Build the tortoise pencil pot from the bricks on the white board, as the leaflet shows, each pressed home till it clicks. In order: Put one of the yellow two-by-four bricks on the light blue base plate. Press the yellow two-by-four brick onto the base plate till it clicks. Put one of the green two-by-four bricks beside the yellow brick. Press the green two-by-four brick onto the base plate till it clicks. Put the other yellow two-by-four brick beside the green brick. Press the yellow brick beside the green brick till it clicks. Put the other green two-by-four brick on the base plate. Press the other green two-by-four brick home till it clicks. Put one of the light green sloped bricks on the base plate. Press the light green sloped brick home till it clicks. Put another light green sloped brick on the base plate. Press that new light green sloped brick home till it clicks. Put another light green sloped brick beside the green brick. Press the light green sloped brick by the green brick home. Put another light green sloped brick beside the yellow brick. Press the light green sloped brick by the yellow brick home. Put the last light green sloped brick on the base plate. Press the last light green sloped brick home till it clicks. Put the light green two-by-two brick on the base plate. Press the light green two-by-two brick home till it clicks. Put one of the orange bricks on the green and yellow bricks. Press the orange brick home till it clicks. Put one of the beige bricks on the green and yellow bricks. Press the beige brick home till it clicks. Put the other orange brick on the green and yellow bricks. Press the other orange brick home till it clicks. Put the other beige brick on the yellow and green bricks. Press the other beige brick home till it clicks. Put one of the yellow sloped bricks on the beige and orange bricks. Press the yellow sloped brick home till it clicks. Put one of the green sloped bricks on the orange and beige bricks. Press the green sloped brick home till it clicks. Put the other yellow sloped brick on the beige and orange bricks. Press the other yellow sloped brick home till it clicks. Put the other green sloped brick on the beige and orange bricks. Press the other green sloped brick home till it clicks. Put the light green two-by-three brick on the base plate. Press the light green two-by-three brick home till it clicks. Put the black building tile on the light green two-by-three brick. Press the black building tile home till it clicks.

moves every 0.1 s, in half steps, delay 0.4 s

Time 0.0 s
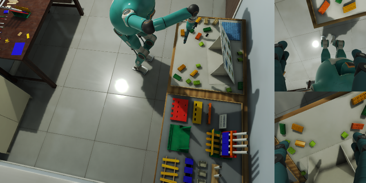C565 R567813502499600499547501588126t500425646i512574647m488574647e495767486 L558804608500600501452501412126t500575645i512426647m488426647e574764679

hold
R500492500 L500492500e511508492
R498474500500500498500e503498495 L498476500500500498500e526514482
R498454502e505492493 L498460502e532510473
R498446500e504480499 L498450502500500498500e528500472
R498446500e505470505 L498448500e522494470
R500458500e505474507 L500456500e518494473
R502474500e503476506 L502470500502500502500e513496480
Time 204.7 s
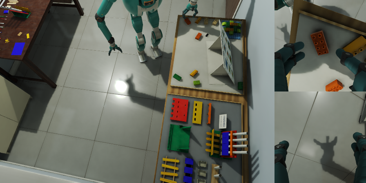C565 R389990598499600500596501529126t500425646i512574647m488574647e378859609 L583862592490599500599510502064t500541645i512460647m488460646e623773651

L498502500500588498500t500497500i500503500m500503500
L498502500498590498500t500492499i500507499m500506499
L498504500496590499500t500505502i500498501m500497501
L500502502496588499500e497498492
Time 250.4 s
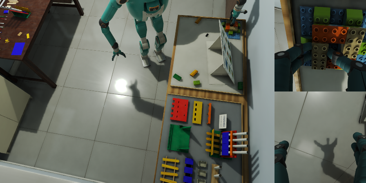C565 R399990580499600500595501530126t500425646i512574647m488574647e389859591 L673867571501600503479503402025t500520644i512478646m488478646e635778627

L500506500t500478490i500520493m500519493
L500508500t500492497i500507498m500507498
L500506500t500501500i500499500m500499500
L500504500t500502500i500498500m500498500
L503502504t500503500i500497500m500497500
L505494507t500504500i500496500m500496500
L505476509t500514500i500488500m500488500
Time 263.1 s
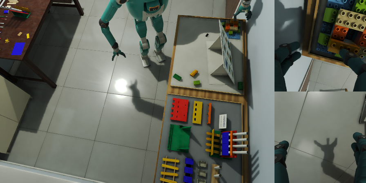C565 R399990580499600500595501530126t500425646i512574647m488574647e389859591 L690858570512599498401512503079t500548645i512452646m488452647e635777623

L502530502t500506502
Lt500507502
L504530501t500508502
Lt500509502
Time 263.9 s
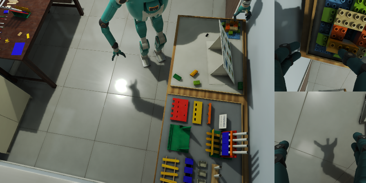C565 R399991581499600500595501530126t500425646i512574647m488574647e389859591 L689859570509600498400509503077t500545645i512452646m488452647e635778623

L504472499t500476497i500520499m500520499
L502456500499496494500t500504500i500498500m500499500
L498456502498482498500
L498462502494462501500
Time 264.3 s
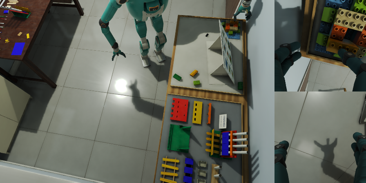C565 R399991581499600500595501530126t500425646i512574647m488574647e389859591 L689859570510600499401510503074t500545645i512454646m488454647e635778623

L497464507490440503500
L493462509486422504500
L490462512484414502500
L488466516486412502500m500499500
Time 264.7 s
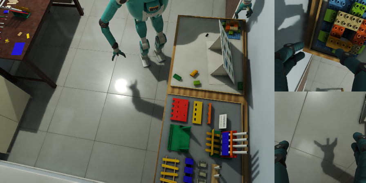C565 R399990580499600500595501530126t500425646i512574647m488574647e389859591 L690850570512599499401512494068t500543645i512458646m488458647e634775625

L487470518486412500500
L485472518485412496500
L481472521487418494500
L481476523491428493500
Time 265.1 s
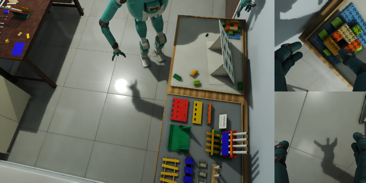C565 R399990580499600500595501530126t500425646i512574647m488574647e389859591 L688842572512599496420507440074t500546645i512455646m488455647e634773631

L483482521493446495500
L486488516495464497500
L491492507498482498500
L498498502500494500500
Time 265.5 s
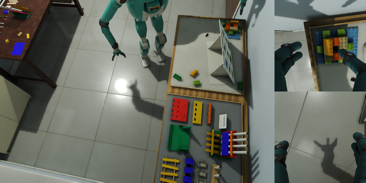C565 R400990580499600500595501530126t500425646i512574647m488574647e389859591 L685836576519598495469501405075t500547645i512455646m488455647e633771640

hold
L500502500
hold
B503498500
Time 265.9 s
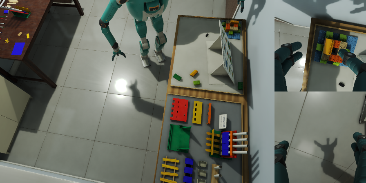C565 R399990580499600500595501530126t500425646i512574647m488574647e389859591 L683833579523597497492499400075t500547645i512455646m488455647e632770646

B508495500
B515491500
B522488500
B528484500
B533481500
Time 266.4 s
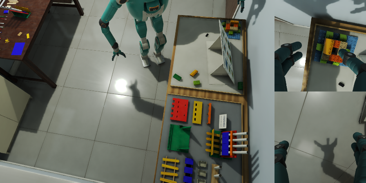C565 R399990580499600500595501530126t500425646i512574647m488574647e389859591 L683833579522597497492499400075t500547645i512455646m488455647e631770645

B537478500
B542475499
B547472499
B552470499
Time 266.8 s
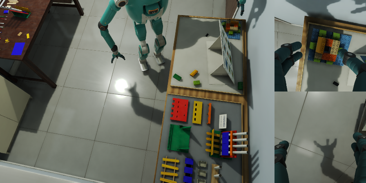C565 R397990570499600500595501530126t500425646i512574647m488574647e387859581 L680833569522597497492499400075t500547645i512455646m488455647e629770635

B555469500
B557467500
B559466500
B562464499
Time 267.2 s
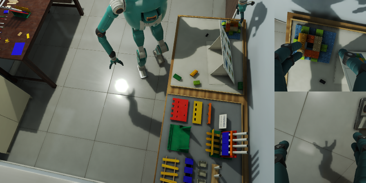C565 R393990550499600500595501530126t500425646i512574647m488574647e382859561 L676833549522597497492499400075t500547645i512455646m488455647e625770615

B563464499
B563463499
B563463500
B562464500
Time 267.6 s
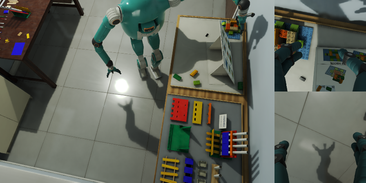C565 R386990523499600500595501530126t500425646i512574647m488574647e376859533 L670833521522597497492499400075t500547645i512455646m488455647e619770587

B561465500
B559466499
B556467499
B553469499
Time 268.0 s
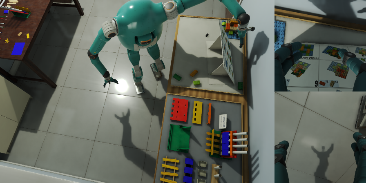C565 R379990492499600500595501530126t500425646i512574647m488574647e369859503 L662833490522597497491499400075t500547645i512455646m488455647e612770556

B550471500
B545474500
B540476500
B536479499
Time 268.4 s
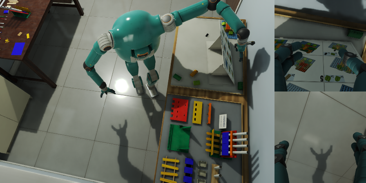C565 R373990464499600500595501530126t500425646i512574647m488574647e362859474 L656833460522597497491499400075t500547645i512455646m488455647e605770527

B531482500
B525486500
B518489500
B512493500
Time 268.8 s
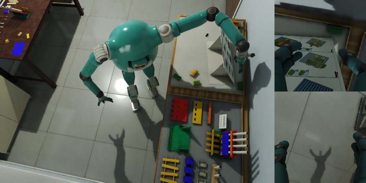C565 R367990441499600500596501530126t500425646i512574647m488574647e357859452 L651833438522597497491499400075t500547645i512455646m488455647e600770505

B506497500
hold
hold
hold
